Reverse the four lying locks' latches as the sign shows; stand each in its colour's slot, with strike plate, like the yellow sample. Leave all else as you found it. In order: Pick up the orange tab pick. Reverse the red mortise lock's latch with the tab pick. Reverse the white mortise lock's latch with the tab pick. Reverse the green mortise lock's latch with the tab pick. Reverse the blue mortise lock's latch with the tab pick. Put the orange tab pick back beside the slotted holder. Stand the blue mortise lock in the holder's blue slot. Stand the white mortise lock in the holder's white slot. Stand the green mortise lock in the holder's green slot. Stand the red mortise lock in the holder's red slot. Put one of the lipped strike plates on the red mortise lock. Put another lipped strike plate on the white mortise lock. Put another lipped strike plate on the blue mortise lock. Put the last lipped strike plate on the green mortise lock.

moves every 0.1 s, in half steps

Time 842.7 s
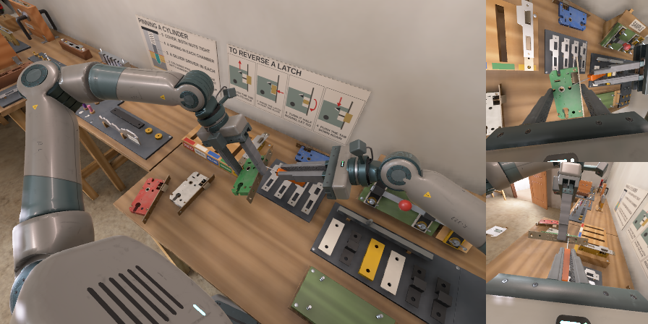C551 R526633347420550533538500592015e634611261 L506638350548586481579449468069e389584370

R502474496480498451500
R500472496480498449500
R498472498480498449500
R496472498480500449500
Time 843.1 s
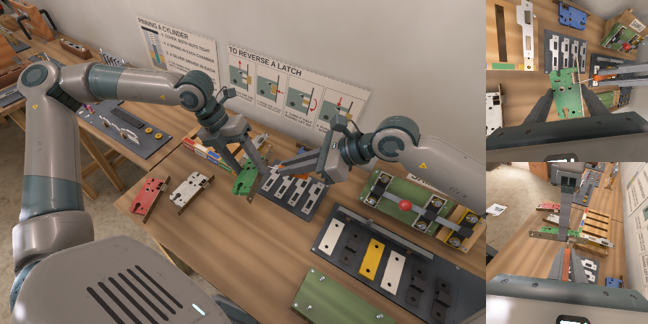C551 R526629347436573526538500593015e628594270 L506638350548586481579449467069e389584370

R494472498480500451500
R496478498485500463500
hold
R506500496502498506500e509510493
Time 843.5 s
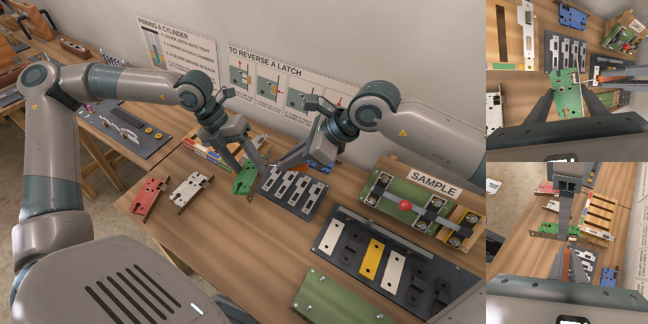C551 R525626348454586519538500592015e619581279 L506638350548586481579448468069e389584370

R516508495510498523500
R525508492510500525500
R531500487505500516500
R535492487500500504500
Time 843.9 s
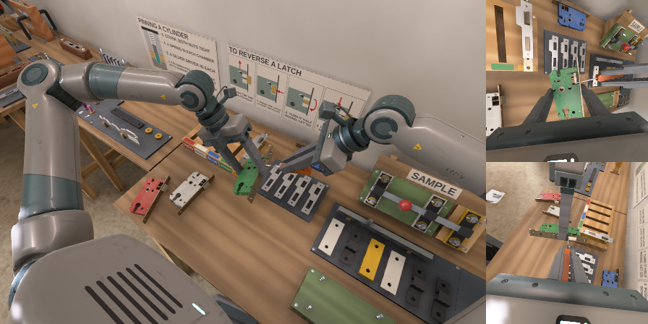C551 R528627347444579523538500593015e625588273 L507638350548586481579449468069e390583370

R531484487498500496500
R523480492497500490500
R512476499495500484500
R500468506492500477500
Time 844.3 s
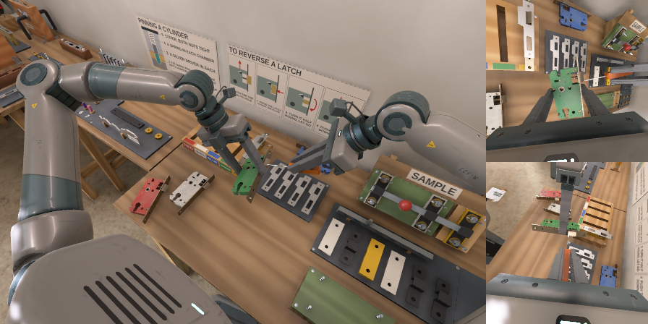C551 R532625346446582522537500593015e626587271 L506638350548586481580449468069e389583370

R493462511487500469500
R487458517487500463500
R482460520485500459500
R476466524484500457500e404410574
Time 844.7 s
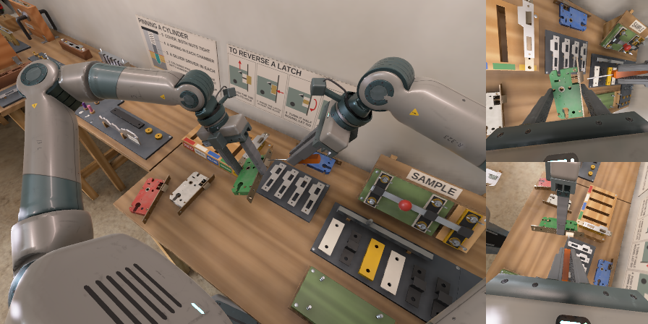C551 R531620348459590516537500593015e616575280 L506638351548586481580449468069e390583370

R472472524484502457500
R468476527485500459500
R468484527487500461500
R468500529490500471500
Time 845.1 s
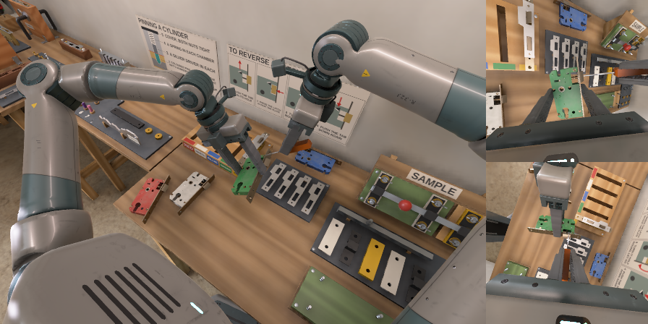C551 R526615353483598507537500593015e599562292 L506638351548586481580449468069e390583370

R472516526
R476522524497500492500
R483524517
R489516511
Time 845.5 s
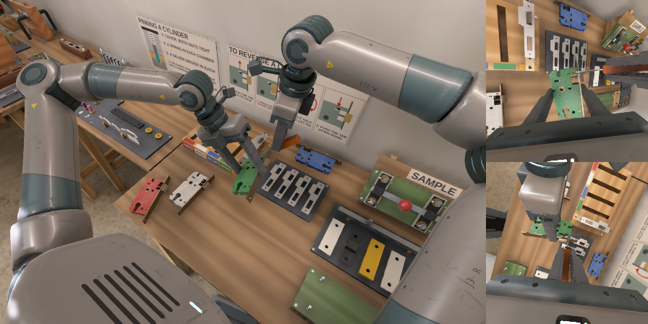C551 R522618357491600504537500593015e591561299 L506638351548586481580449468069e390583370

hold
hold
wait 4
R502498496
R504496496
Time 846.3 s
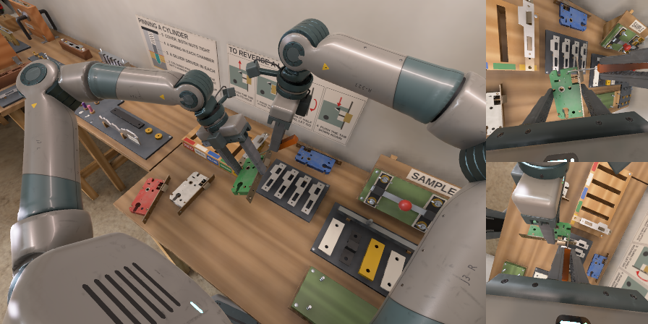C551 R521619358491600504537500593015e590561299 L506638351548586481580449468069e389583370

hold
hold
hold
hold
R500506496500502498500
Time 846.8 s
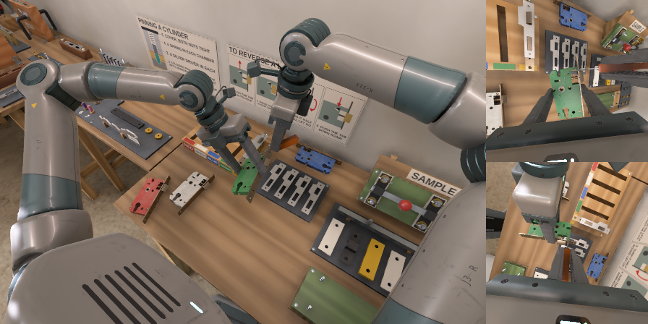C551 R522619358491600504537500593015e591561299 L506638351548586481580449468069e389583370

R502510496
R502512496
R502508496
R501504492
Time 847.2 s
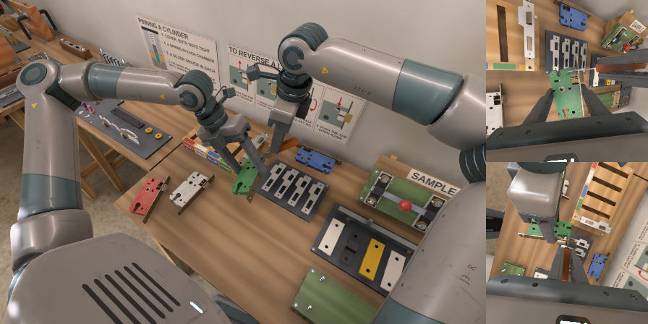C551 R522621358492600504538500593015e591562299 L506639351548586481580449468069e389583370

R499502490
R497500486
R497500484
R495498482
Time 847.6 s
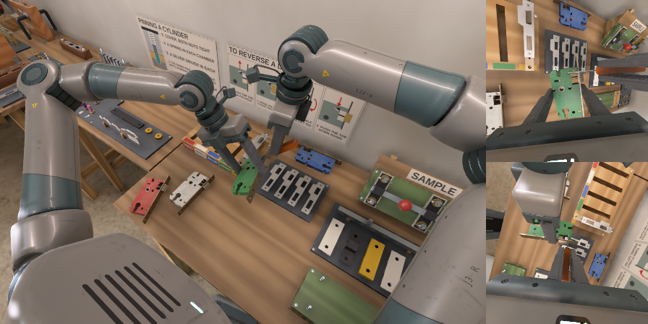C551 R521621356492600504538499592015e591562299 L506639350547586481580449468069e390583370

R495498482
R495498482
R494498480
R492500479
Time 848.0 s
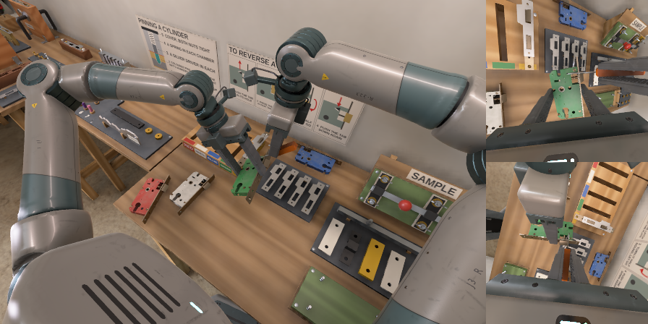C551 R521621355493600506539497592015e592561298 L506639350547586480580449468069e390583370

R492498479
R492498481 L502494504
R495498484
R498498494
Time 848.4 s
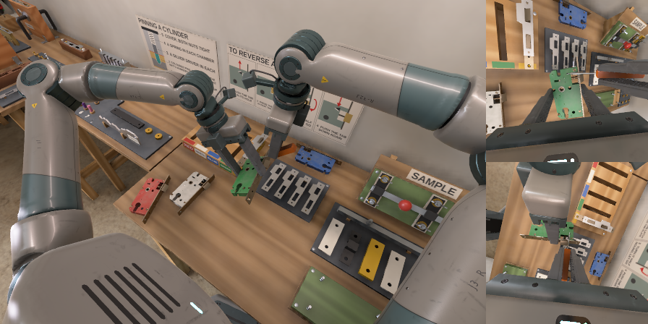C551 R520621354493600507540496592015e592560297 L506639350547586480580449468069e390583370

R502498504
R505498510e491508513
R505496512e491506513
R503490514
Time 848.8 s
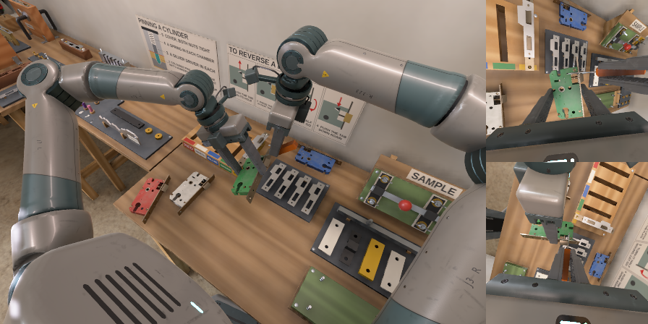C551 R521621356492600504538499592015e591561298 L506639350547586481580449468069e390583370

R501484514
R501484510
hold
hold
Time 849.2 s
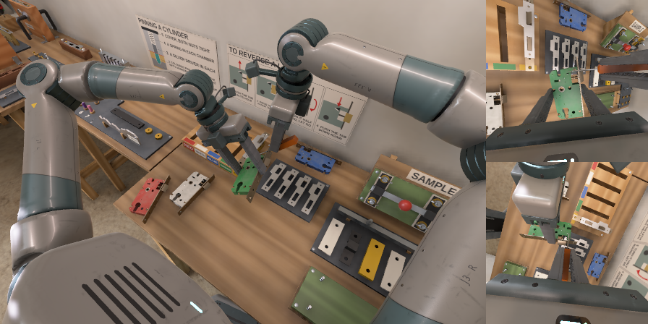C551 R521619358492600503538500593015e590561299 L506638351548586481580449468069e390583370

hold
hold
R504492498
R510486495
R519472488500498500500
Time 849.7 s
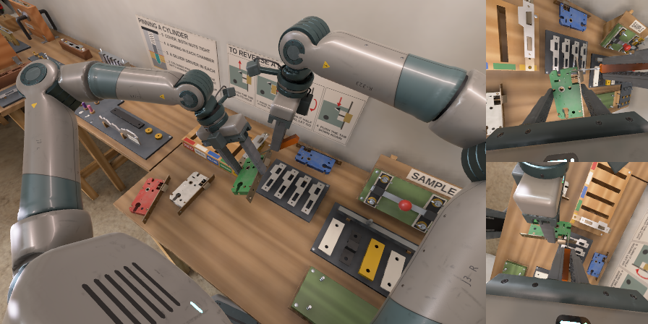C551 R522618358492600504538500593015e590560299 L506638351548586481580449468069e390583370

R526458480
R537446465
R548440448 L500498496
R562444427 L494504495502502504500
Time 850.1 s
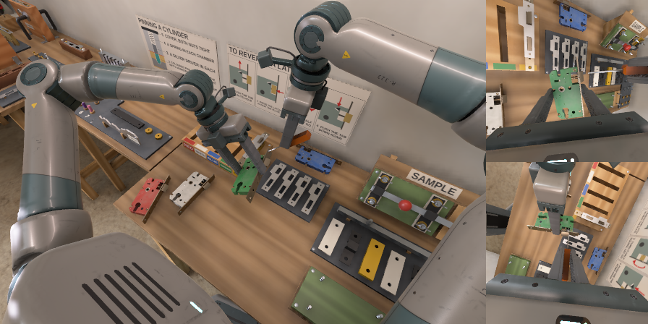C551 R528610352492600504537500593015e594558294 L506638351548586481580449468069e389583370

R573452410e562488421 L483516491507504509500
R578462401e569496412 L462538483514510519500
R576470401e565502414 L442560475519516531500
R560480419e553506431 L421580468524522542500
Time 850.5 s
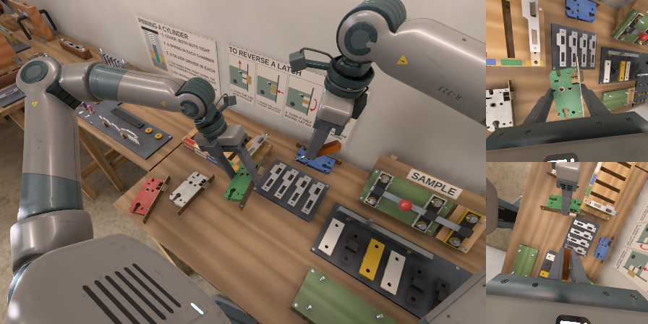C551 R540604338491600504537499593015e604557280 L500645348537592485583460460069e391582370

R541486442 L409592467526524550500
R523492466 L411598469526524548500
L421598472522522542500
L444590479515516531500e553506514
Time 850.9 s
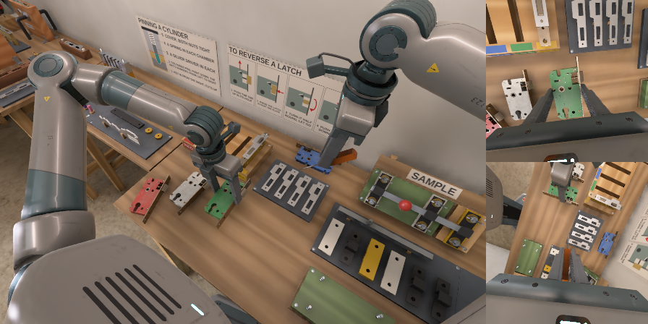C551 R544603332492600504537500593015e609557274 L488659344514599494584485447069e398579371

L463580485508510519500e541520515
L481564492e529522512
L490548495502502504500e517524511
L496530498
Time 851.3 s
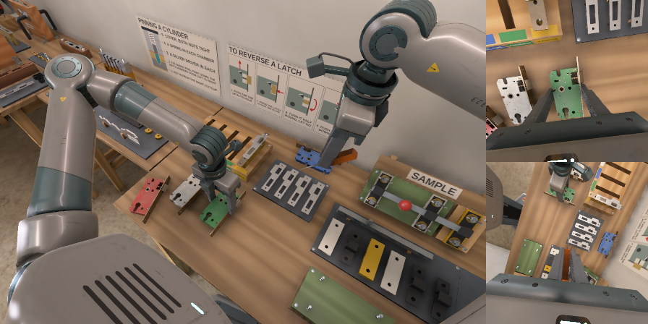C551 R544603332492600503537500593015e609557274 L484671342505600497582494443069e404581373

L498516498
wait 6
R498498498
hold
hold
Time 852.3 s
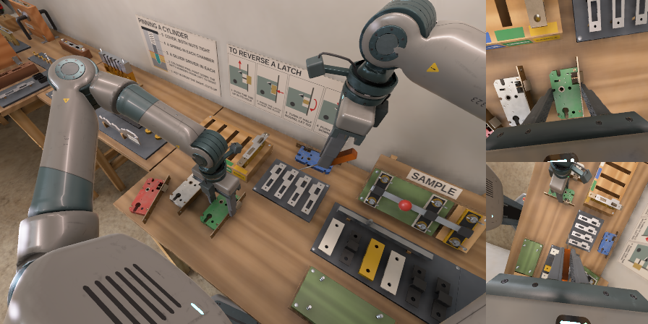C551 R544603332492600503537500593015e609557274 L484674342505600498582495443069e405583374

R498498498 L500498498500500500519
hold
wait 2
L498496498
L498488498
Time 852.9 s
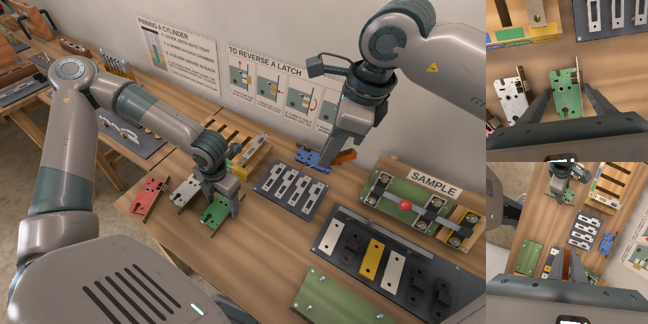C551 R544603332492600503537500593015e609557274 L484674342505600498582495443088e405583374

L502472500500498500492
L506454503500496500500
L523444512500486500500
L544440524500474500500
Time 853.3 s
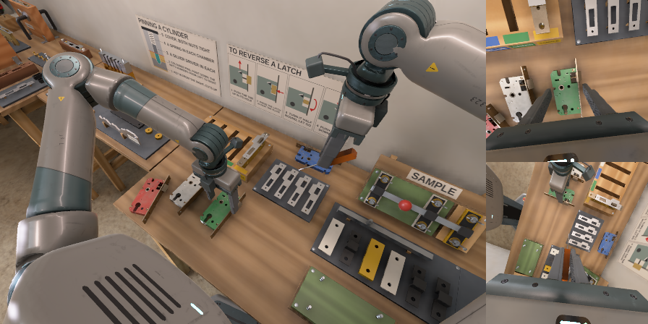C551 R544603332492600503537500593015e609557274 L485668343505600498583495445080e404580373

L570448540502458500500
L595458556502444500500e578466494
L612468567502434500500
L622474572502428500500
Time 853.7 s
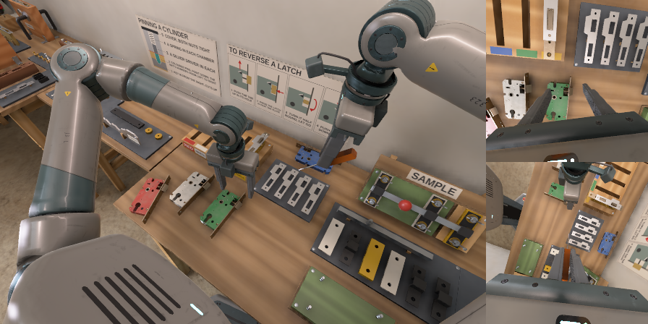C551 R544603332492600503537500593015e609557274 L498661351505600499595495469080e414574372

L627480576502426498500
L627484576504424498500
L627488578504424496500
L627492578504424496500
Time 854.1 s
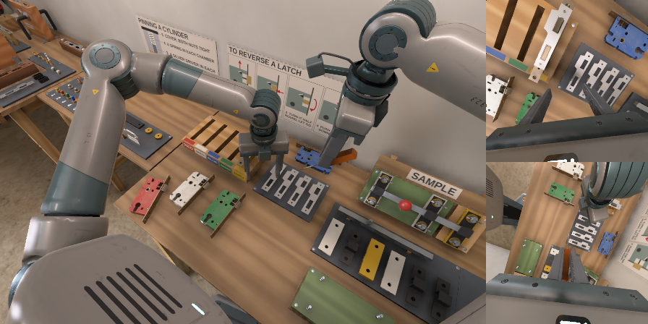C551 R544603332492600503537500593015e609557274 L518658363504600502599495509080e432573370

L627496578503424494500
L627498578503424494500
L627500578503424494500
L627500578503424494500
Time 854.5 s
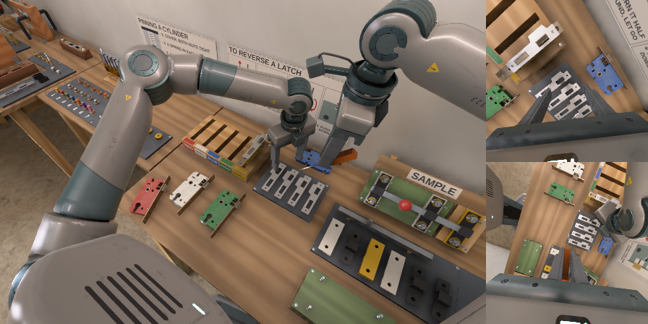C551 R544603332492600503537500593015e609557274 L538658376505600505587493549080e451575367

L623500576503428492500
L612500569503432492500
L593500557503444494500
L568500541503458494500
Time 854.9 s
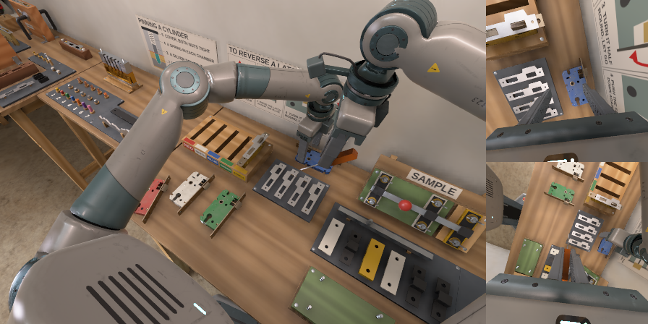C551 R544603332492600503537500593015e609557274 L557658387506600507563491577080e470581361

L540500527504474496500
hold
hold
hold
